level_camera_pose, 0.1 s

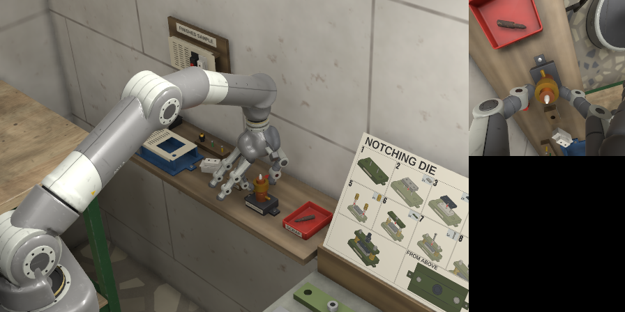R -11 1263 1666, 0 100 0, -93 0 -37, 40, tips 0 -33 176, 30 124 157, 0 30 178, -30 124 157. Base. Camera 1350, -4 58 82, 100 6 0
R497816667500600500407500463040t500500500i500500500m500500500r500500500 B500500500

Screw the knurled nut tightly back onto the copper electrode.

R497816667500600500407500464023t500510497i500497503m500483495r500497503
